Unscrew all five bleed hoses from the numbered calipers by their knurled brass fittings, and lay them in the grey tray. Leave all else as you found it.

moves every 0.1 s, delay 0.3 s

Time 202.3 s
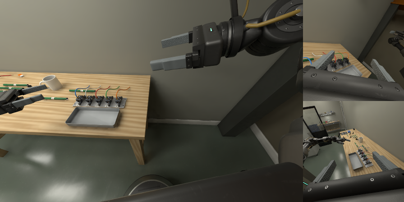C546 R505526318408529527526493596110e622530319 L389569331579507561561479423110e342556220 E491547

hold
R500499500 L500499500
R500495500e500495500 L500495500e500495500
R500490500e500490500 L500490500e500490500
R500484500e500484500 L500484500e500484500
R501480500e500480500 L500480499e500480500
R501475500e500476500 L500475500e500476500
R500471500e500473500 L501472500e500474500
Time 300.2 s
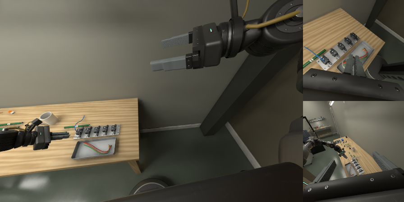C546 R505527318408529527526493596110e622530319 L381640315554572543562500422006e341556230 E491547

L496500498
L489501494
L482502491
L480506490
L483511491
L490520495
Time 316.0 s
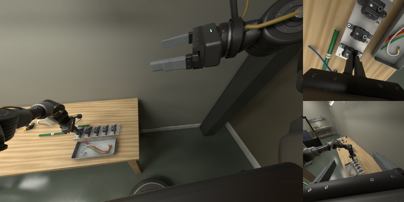C546 R505527318408529527526493596110e622531319 L359681340500600500543500410007e372574292 E491547

L500500500500434500500
L500500500500434500500
L500500500500434500500
L500500500500434500500
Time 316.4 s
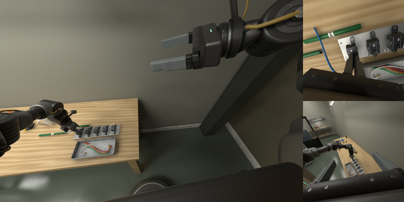C546 R505527318408529527526493596110e622531319 L359681340500600500597500475007e371578290 E491547

L500500500500434500500
L500500500500433500500
L500500500500433500500
L500500500500434500500
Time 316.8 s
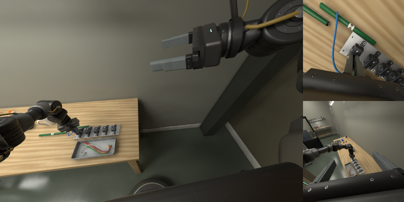C546 R505527318408529527526493596110e622531319 L359681340500600500582500557007e372582288 E491547

L500500500500434500500
L500500500500434500500
L500500500500434500500
L500500500500434500500
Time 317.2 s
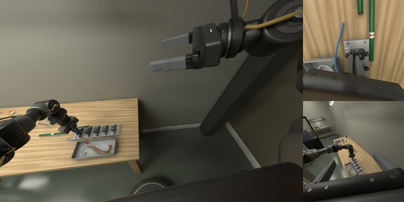C546 R505527318408529527526493596110e622531319 L359681340500600500509500600007e372586287 E491547

L500499500500433500500
L500499500500434500500
L500499500500435500500
L500499500500435500500
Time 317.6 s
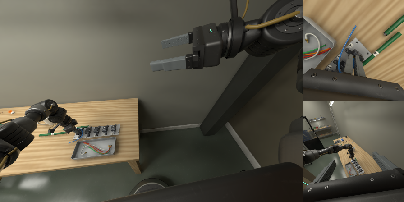C546 R505527318408529527526493596110e622531319 L359681340500600500430500571007e373589286 E491547

L500499500500434500500
L500499500500434500500
L500499500500433500500
L500499500501434500500
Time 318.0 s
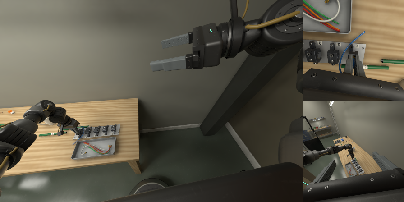C546 R505527318408529527526493596110e622531319 L359681340500600500400500493007e374591286 E491547

L500499500501435500500
L500499500500446500500
L500499500500459500500
L500499500500477500500
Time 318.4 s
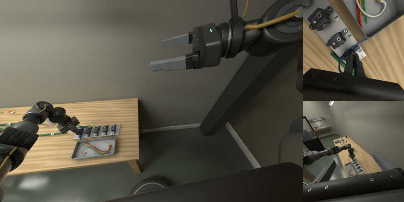C546 R505527318408529527526493596110e622531319 L359681340500600500441500419007e375594285 E491547

hold
hold
hold
L500499500500500500523
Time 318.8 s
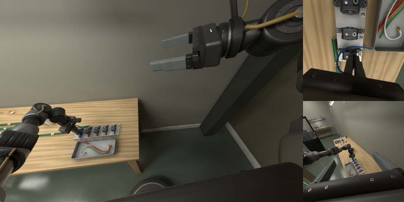C546 R505527318408529527526493596110e622531319 L359681340500600500494500400007e376596284 E491547

hold
hold
hold
hold
hold
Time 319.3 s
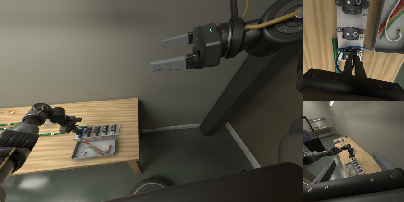C546 R505527318408529527526493596110e622531319 L359681340500600500496500400016e376596284 E491547

L500498500500507500500e497497499
L500493500500519500500
L500485500500532500500
L500476500500541500500
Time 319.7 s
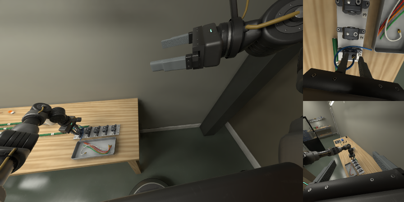C546 R505527318408529527526493596110e622531319 L359681340500600500496500400030e376595284 E491547

L500470500500547500500e487483496
L500471499500555500500e485477498
L501476499500561500500e485474500
L501485499500565500500e487473501
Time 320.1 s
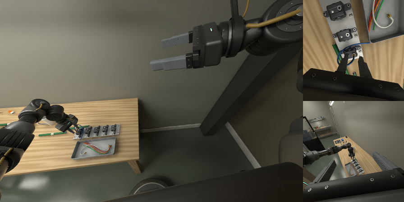C546 R505526318408529527526493596110e622530319 L359674340500600500455500411030e373592284 E491547

L501493500500566500500e489470503
L501499499499567500500e494475504
L501500498499567500500
L502500498499566500500
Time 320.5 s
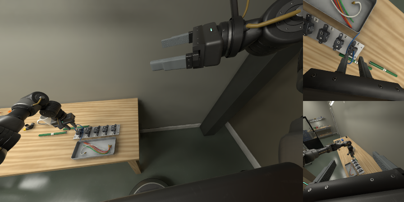C546 R505527318408529527526493596110e622530319 L359666340500600501405500470030e367584283 E491547

L503500499500567500500
L503500499500568500500
L503500499500567500500
L503499499500566500500e498487502
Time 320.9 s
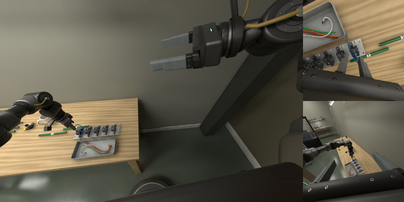C546 R505527318408529527526493596110e622530319 L360666340500600500416500554030e365576284 E491547

L504500499500566500500
L503499499500567500500
L503500499500568500500
L502500499500567500500
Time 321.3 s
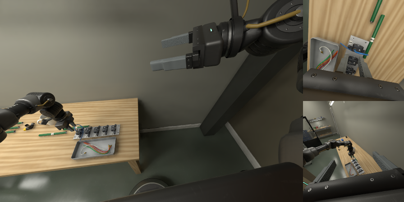C546 R505527318408529527526493596110e622530319 L361666339500600500489500599030e365573284 E491547

L501500500500567500500
L501500500500567500500
L500499500500567500500
L500499500500567500500
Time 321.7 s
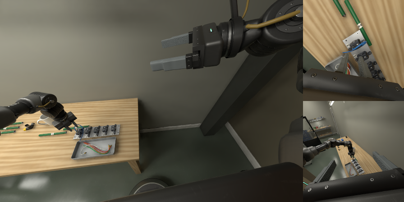C546 R505527318408529527526493596110e622530319 L362666339500600500570500572030e365569285 E491547

L500500500500568499500
L500500500500567499500
L500501500500567500500
L500505500500567500500e503497503
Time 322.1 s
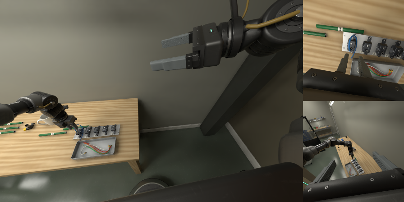C546 R505527318408529527526493596110e622530319 L362666339500600500600500492030e365565287 E491547

L500512500500568500500e504506502
L500520499500567500500
L499526501500566500500
L495528501500553500500
